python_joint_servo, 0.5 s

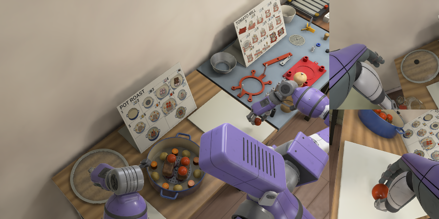R joints 144 122 -116 109 110 -69 -66, 287 -465 817, 0 0 -100, 67 74 0, 32, tips 15 22 125, 24 69 126, 6 70 125, -10 42 58. L joints 126 53 -39 103 74 -115 38, 498 274 1168, 0 0 -100, -100 0 0, 96, tips 15 12 123, 23 -106 124, 6 -106 125, -10 -40 67. Torso joints 337. Base. Camera 86 533 2196, 35 -47 -81, -81 -59 -1
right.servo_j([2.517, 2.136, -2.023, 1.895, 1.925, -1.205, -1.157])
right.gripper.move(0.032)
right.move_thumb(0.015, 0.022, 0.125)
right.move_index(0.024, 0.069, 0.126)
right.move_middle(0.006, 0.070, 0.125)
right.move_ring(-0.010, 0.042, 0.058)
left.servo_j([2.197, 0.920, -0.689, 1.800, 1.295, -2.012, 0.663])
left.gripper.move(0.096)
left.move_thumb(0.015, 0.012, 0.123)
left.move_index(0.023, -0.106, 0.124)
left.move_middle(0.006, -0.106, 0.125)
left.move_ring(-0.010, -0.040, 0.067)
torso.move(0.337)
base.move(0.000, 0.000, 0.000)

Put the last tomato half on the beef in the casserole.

right.servo_j([2.493, 2.003, -1.993, 2.184, 1.809, -1.063, -0.737])
right.gripper.move(0.018)
right.move_thumb(0.016, 0.030, 0.123)
right.move_index(0.023, 0.065, 0.125)
right.move_middle(0.006, 0.066, 0.124)
right.move_ring(-0.010, 0.041, 0.058)
left.move_middle(0.005, -0.106, 0.125)
left.move_ring(-0.010, -0.040, 0.066)
